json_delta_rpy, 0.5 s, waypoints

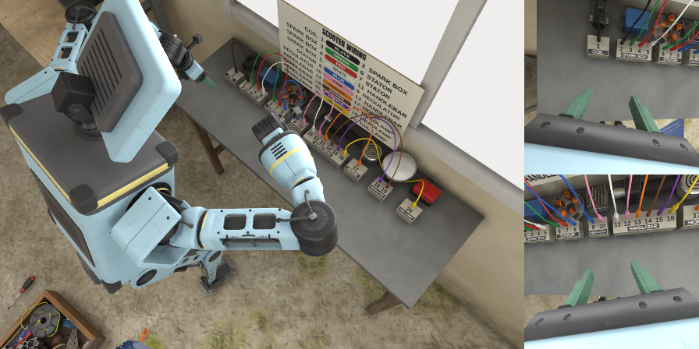R 473 -204 149, 37 15 -92, 17 -98 -9, 66. L 471 167 144, 35 -15 -93, -17 -98 9, 66. Base. Camera 79 -636 1189, 23 35 -91, 70 -71 -10

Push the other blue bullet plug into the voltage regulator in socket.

{"done": true}
